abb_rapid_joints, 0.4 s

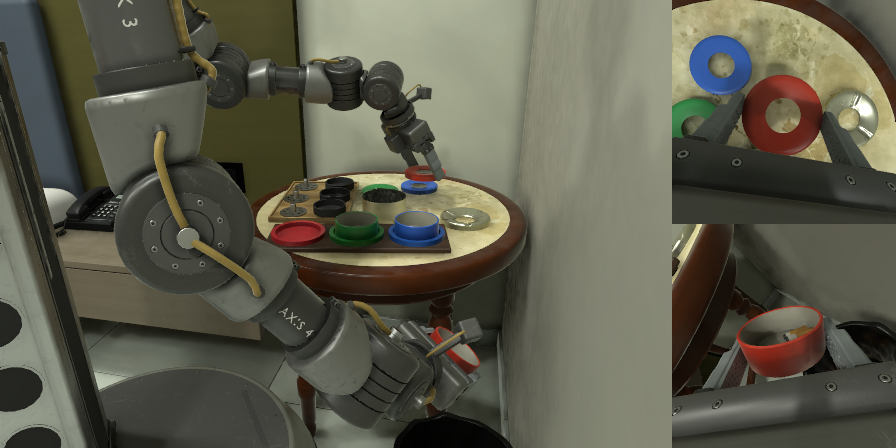R joints -2 6 5 47 -37 11 7, 439 -200 61, 75 47 -46, 29 -86 -41, 78. L joints 25 10 -30 73 -13 -64 -136, 636 176 225, 49 1 -87, 4 -100 0, 85. Torso joints 664. Base. Camera 56 -697 532, 36 85 -38, 91 -40 -4
T_ROB_R: MoveAbsJ [-1.7,6.1,5.1,47.5,-36.5,11.5,6.5], vmax, fine, tool0;
T_ROB_R: g_MoveTo 78.3;
T_ROB_L: MoveAbsJ [25.5,9.6,-29.9,72.8,-13.1,-64.3,-135.6], vmax, fine, tool0;
T_ROB_L: g_MoveTo 85.2;
Set_torso [663.7];
Set_base [0.0,0.0,0.0];

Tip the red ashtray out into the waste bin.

T_ROB_R: MoveAbsJ [-0.1,6.2,4.6,43.5,-36.0,12.3,6.3], vmax, fine, tool0;
T_ROB_R: g_MoveTo 68.3;
T_ROB_L: MoveAbsJ [25.5,9.6,-29.9,72.6,-12.9,-64.2,-135.8], vmax, fine, tool0;
T_ROB_L: g_MoveTo 75.4;
